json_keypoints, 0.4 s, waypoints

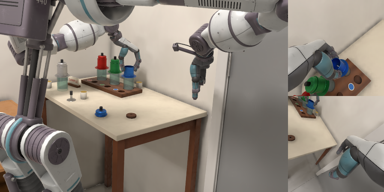R 495 -294 175, 0 0 -100, 96 29 0, 50, tips 21 9 153, 21 106 155, 9 54 93. L 799 219 133, -2 1 -100, -86 50 2, 45, tips 22 -24 153, 34 -89 155, 9 -89 154. Base. Camera -803 -813 581, 82 48 -30, 51 -86 4
{"right": {"points": [495.3, -294.2, 294.5, 461.3, -304.0, 174.6, 528.6, -283.8, 174.5], "thumb": [21.4, 9.3, 153.2], "index": [21.3, 105.8, 155.0], "middle": [8.7, 54.1, 92.9]}, "left": {"points": [800.9, 218.1, 253.4, 770.8, 235.8, 134.1, 826.9, 203.1, 132.8], "thumb": [21.9, -24.0, 153.4], "index": [34.3, -89.3, 154.5], "middle": [9.1, -89.3, 154.4]}, "base": [0.0, 0.0, 0.000]}

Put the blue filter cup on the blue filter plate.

{"right": {"points": [495.1, -294.1, 294.8, 461.1, -303.9, 174.8, 528.5, -283.7, 174.7], "thumb": [21.5, 9.7, 153.2], "index": [21.3, 105.2, 155.0], "middle": [8.7, 54.2, 93.0]}, "left": {"points": [800.9, 218.0, 254.1, 769.4, 235.9, 134.8, 828.2, 202.6, 133.5], "thumb": [21.1, -22.0, 153.5], "index": [34.4, -90.4, 154.5], "middle": [9.2, -90.4, 154.4]}, "base": [0.0, -0.1, 0.000]}
